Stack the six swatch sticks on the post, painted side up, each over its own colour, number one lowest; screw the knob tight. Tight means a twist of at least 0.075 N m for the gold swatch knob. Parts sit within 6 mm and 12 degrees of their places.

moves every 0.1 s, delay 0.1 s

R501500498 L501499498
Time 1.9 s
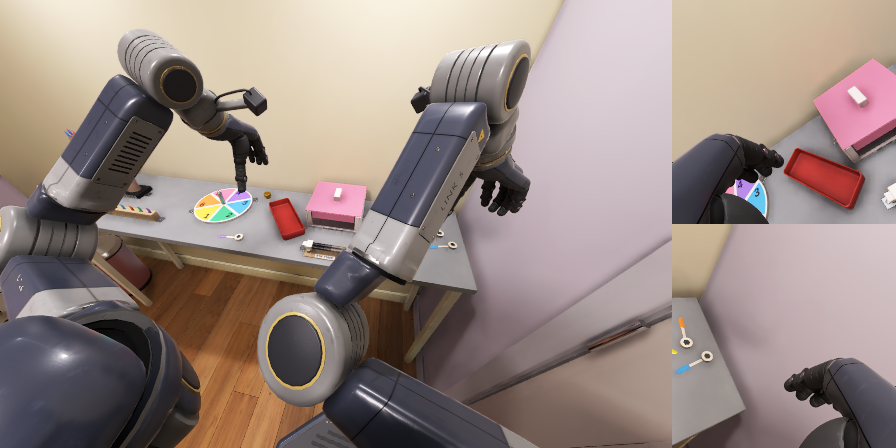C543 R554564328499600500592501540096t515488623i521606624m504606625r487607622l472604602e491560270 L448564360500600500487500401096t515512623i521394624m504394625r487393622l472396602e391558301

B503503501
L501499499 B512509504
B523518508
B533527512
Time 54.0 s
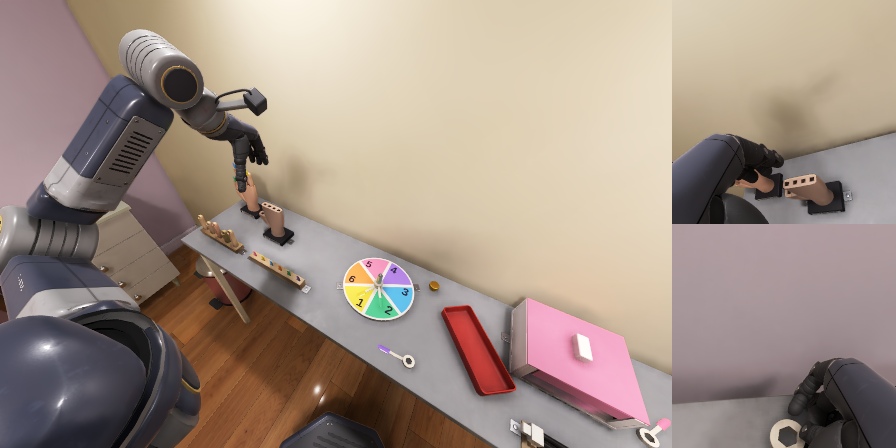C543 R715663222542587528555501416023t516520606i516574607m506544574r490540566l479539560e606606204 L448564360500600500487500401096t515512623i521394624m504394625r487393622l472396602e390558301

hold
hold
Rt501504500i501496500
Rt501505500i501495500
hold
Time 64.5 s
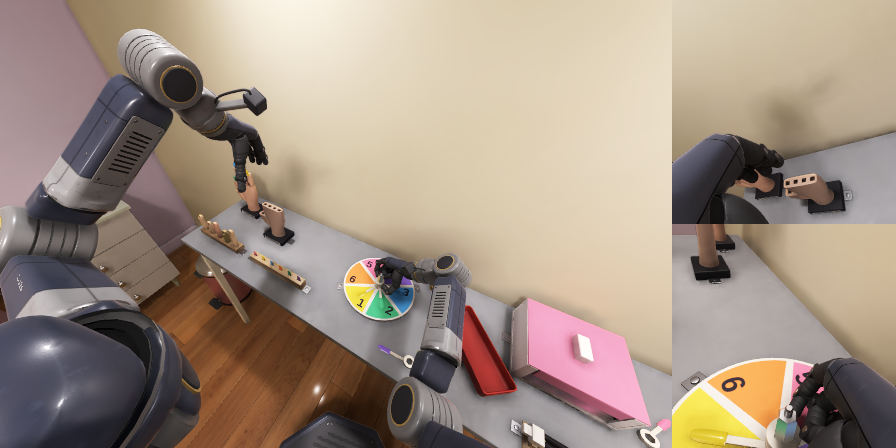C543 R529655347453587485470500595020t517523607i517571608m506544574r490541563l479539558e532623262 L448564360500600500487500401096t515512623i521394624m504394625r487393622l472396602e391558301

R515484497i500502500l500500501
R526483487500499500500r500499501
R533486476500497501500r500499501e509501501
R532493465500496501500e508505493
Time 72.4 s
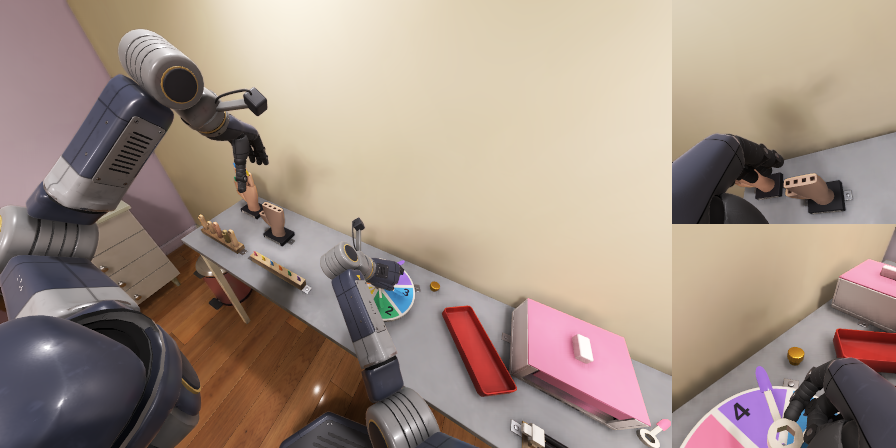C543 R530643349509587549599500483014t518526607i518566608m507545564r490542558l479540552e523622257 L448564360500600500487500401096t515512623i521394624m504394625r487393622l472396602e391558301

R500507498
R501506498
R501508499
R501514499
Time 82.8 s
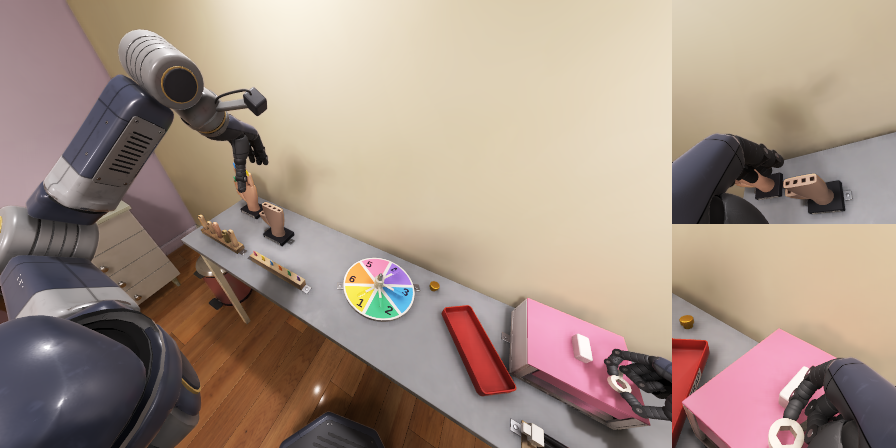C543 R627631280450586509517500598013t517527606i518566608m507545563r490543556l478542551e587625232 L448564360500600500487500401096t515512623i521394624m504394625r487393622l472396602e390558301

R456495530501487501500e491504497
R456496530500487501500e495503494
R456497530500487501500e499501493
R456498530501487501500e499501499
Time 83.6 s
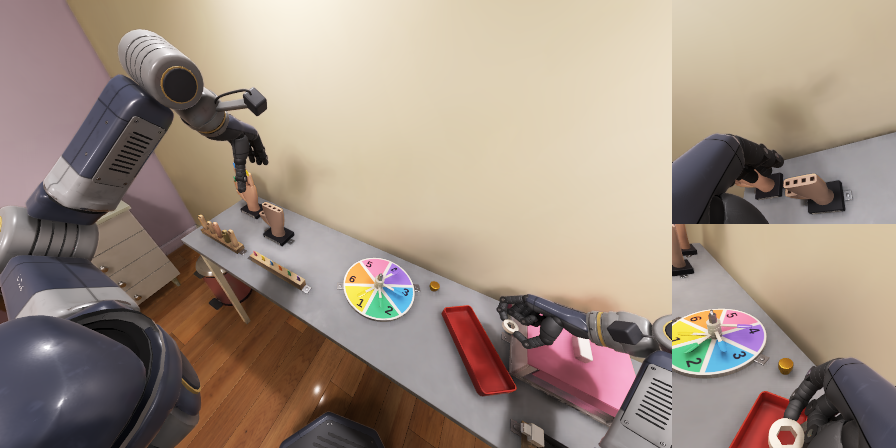C543 R588630306450586488478501598014t518527606i517566608m507545563r490543556l478542551e583627234 L448564360500600500487500401096t515512623i521394624m504394625r487393622l472396602e390558301

R457502530501489500500r499500501
R456503530501489500500i501495498m500500501l501500501
R456504530501490500500r500500501
R457504530501490500500
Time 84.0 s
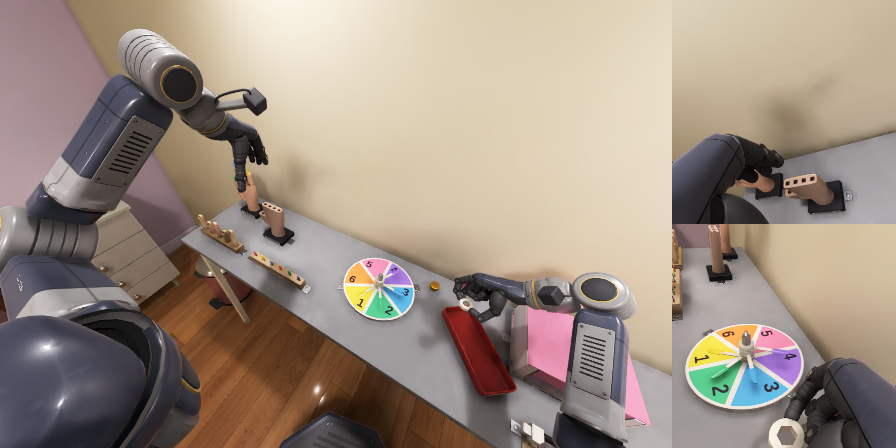C543 R569631319453586480462500593014t518527606i517566608m507545564r490543557l478542552e583625243 L448564360500600500487500401096t515512623i521394624m504394625r487393622l472396602e390558301

R457505530501490500500t500503498i501494497
R457506530501490500500t500504498i501493497m500500499r500500499l500500499
R457506530501490500500t500505498i501492497
R458506530501490499500t500506498
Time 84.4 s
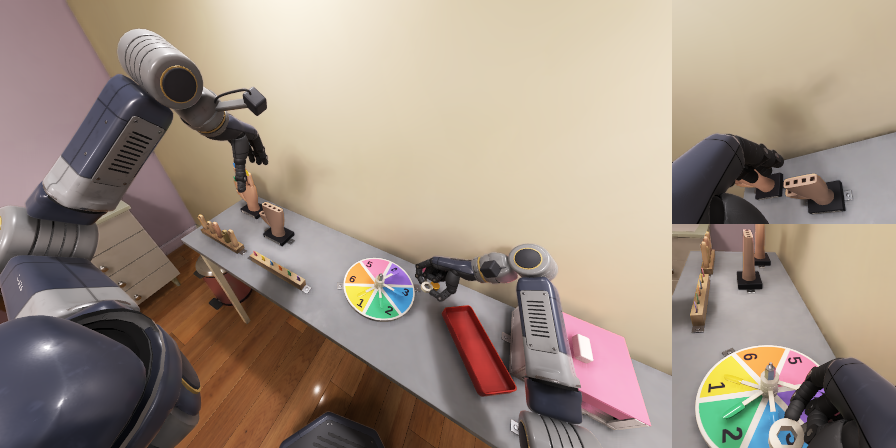C543 R550634332457586473448500585014t518527606i517566608m507545563r490543556l478542551e581621254 L448564360500600500487500401096t515512623i521394624m504394625r487393622l472396602e390558301

R459506529501490499500
R462507526501491500500i502491496
R466508524501492500500
R474509518501495500500
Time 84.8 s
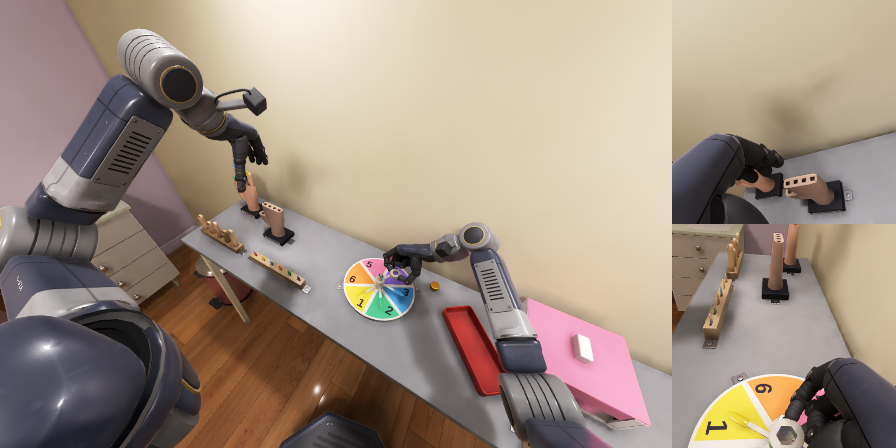C543 R533637344462587468436501577014t518527607i518566608m507545563r490542556l478542551e577615268 L448564360500600500487500401096t515512623i521394624m504394625r487393622l472396602e390558301

R484511511501497500500
R493508505i501492497r500501499
Rt499503498i500494497
R501500499t499501499i500496498r499500500
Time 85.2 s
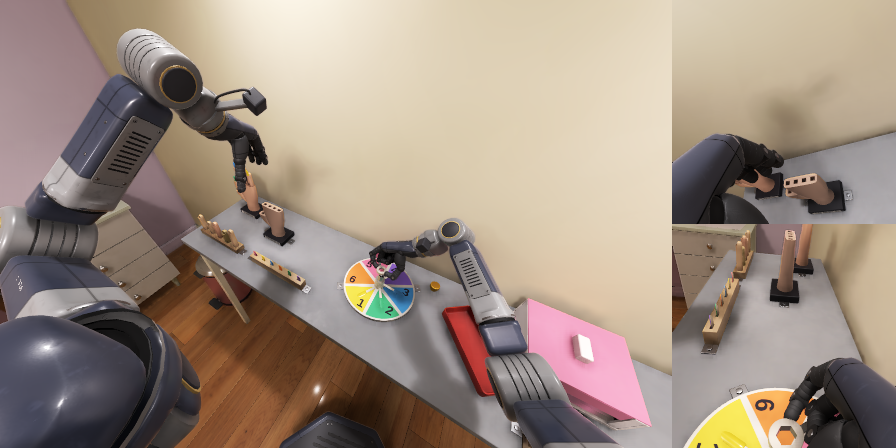C543 R528640347463587467434500575014t518527607i518566608m507545563r490543556l478542551e575613271 L448564360500600500487500401096t515512623i521394624m504394625r487393622l472396602e390558301

Rm500500501r500499501l500499501
Rr500499502
Rm500500502
hold
R502499498
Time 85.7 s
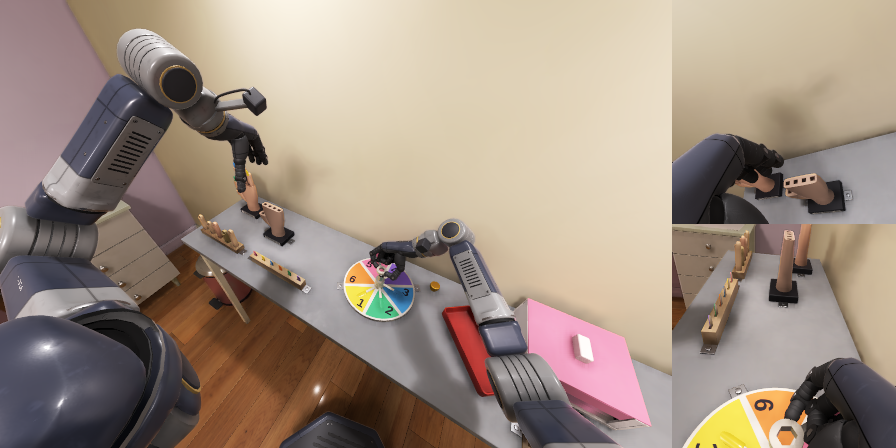C543 R528641347463587467434500575014t517527606i517566608m507545565r490542557l478541552e575613271 L448564360500600500487500401096t515512623i521394624m504394625r487393622l472396602e390558301

hold
hold
hold
R502507499500502500500
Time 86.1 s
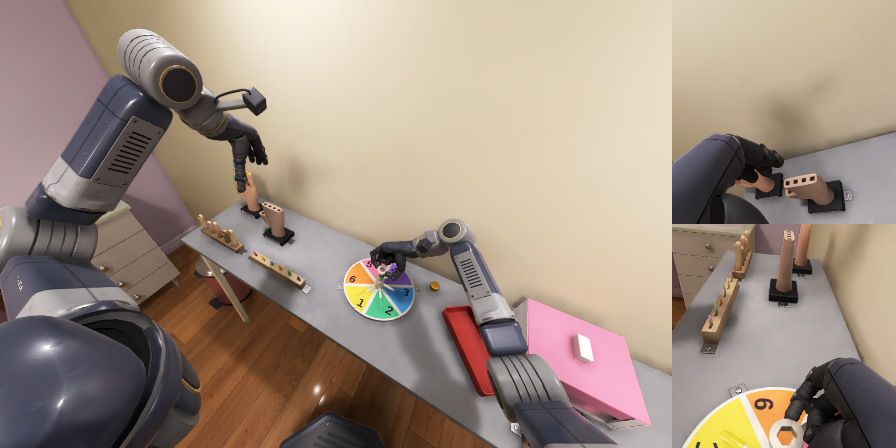C543 R528641347463587467434500575014t517527606i517566608m507545565r490542558l478541552e575614271 L448564360500600500487500401096t515512623i521394624m504394625r487393622l472396602e390558301

R503513499500504500500
R502512499
R501507499
R500507499
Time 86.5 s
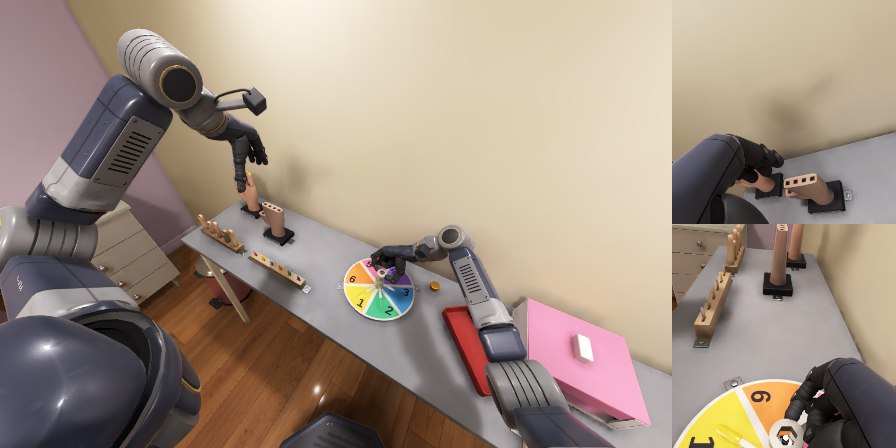C543 R529645347461587468437500577014t517527606i517566608m507545565r490542558l478541552e574615269 L448564360500600500487500401096t515512623i521394624m504394625r487393622l472396602e390558301

R500507499
R501509499
R501510498
R501508498
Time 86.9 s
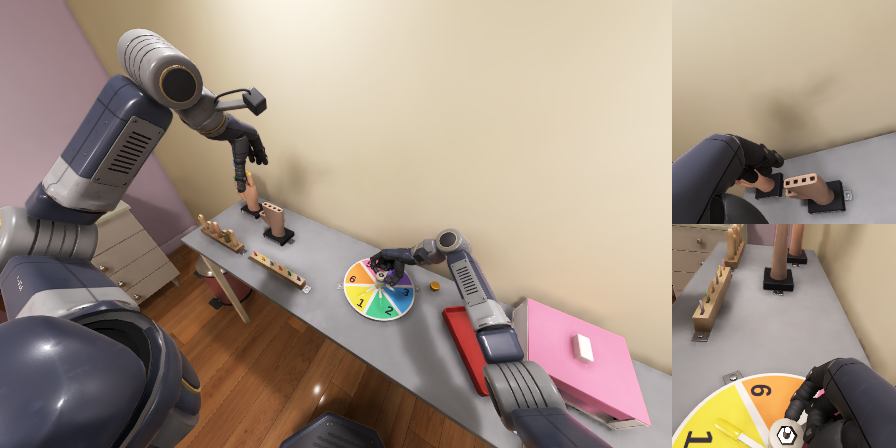C543 R529649347462587468437500577014t517527606i517566608m507545565r490542558l478541552e574616268 L448564360500600500487500401096t515512623i521394624m504394625r487393622l472396602e390558301

R501505499
hold
hold
hold
R501500499i501498499
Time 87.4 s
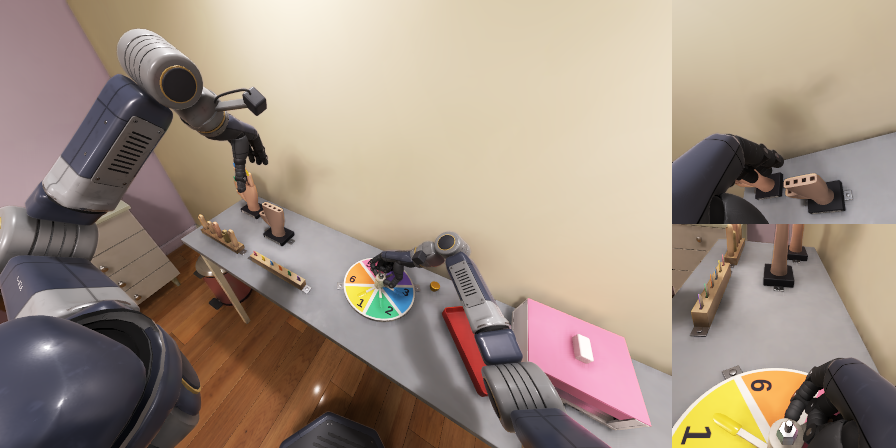C543 R529651347462587468437500577014t517527606i517566608m507545565r490542558l478541552e573616268 L448564360500600500487500401096t515512623i521394624m504394625r487393622l472396602e390558301

Rt500500499i500499500
Rt500498500i500501500
Rt499497500i499503500
Rt499497500
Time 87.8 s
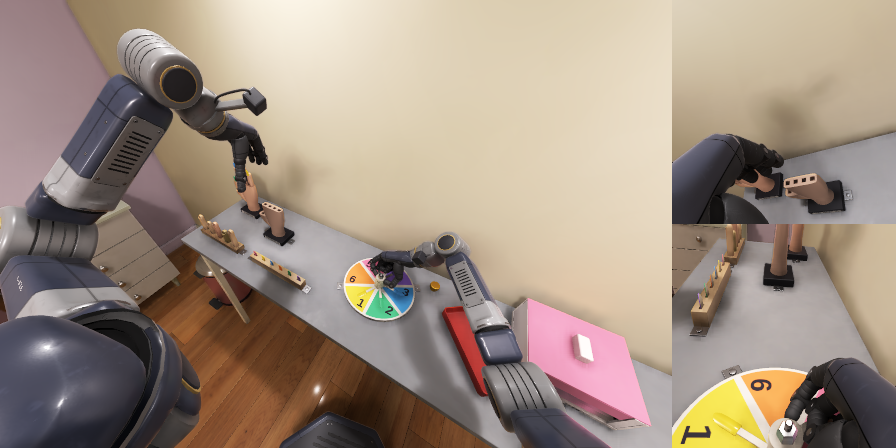C543 R529651347462587468437500577016t518525606i517567608m507545565r490542558l478541552e573616268 L448564360500600500487500401096t515512623i521394624m504394625r487393622l472396602e390558301

hold
Ri500501500m500499503r500499502l501499502
R500499498i500501500m500499505r500497503l501497503
Rm500500506r500499506l501499505
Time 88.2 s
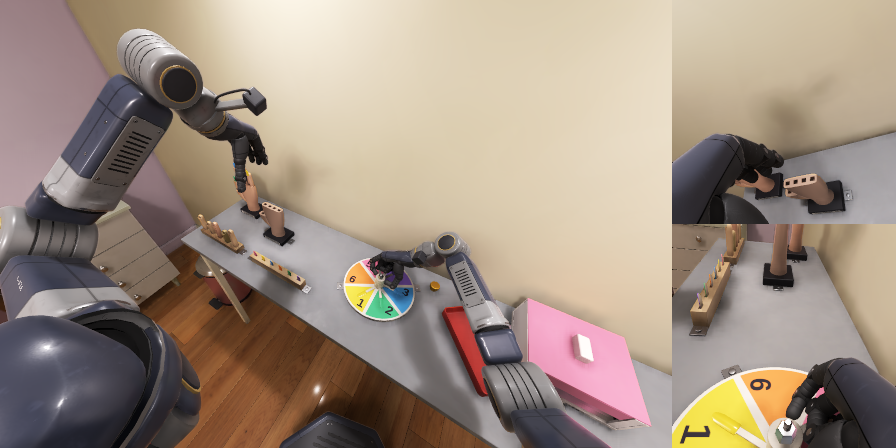C543 R529651347462587468437500577019t517523606i517570608m507544567r490541559l478540553e573616268 L448564360500600500487500401096t515512623i521394624m504394625r487393622l472396602e390558301

Rm500500505l500500504
Rm500500504l500500502
Rr500500502l500500502
Rr500500502
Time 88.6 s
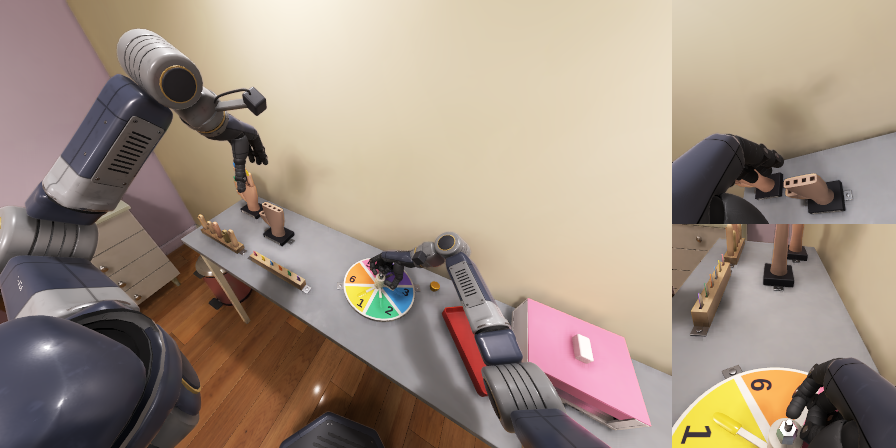C543 R529651347462587468437500577019t517523606i517570608m507544574r490541564l478539558e573616268 L448564360500600500487500401096t515512623i521394624m504394625r487393622l472396602e390558301

R504495499500501500500t500497500i500504500l501500502
R510488499500502500500r500500501
R520482494500507501500
R532479484500513501500
